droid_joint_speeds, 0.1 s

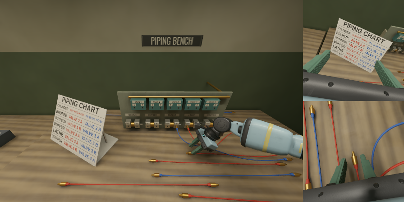R joints 100 51 -97 88 112 -58 -63, 525 -228 898, 1 51 -86, 100 -1 1, 34. L joints 82 129 -45 123 121 -41 -5, 360 515 1251, 83 -9 -55, -11 -99 0, 110. Torso joints 461. Base. Camera 170 0 1403, 87 0 -49, 0 -100 0

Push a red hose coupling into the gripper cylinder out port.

[-0.16, -0.09, 0.02, -0.17, 0.02, 0.01, -0.19, 0.72, 0.01, 0.01, -0.01, 0.01, 0.01, 0.00, -0.01, 0.00, 0.000, 0.000, 0.000, 0.00]
